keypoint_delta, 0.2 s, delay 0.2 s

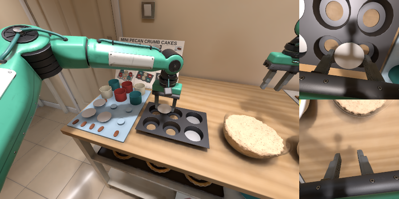R 471 242 389, 0 100 0, -95 0 30, 36. L 68 354 395, -1 100 -1, -95 -1 31, 63. Base. Head -1 38. Camera 1255, 0 62 79, 100 0 0

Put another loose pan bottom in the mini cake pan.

R500500500 L546506489505500500496500503 B500500500
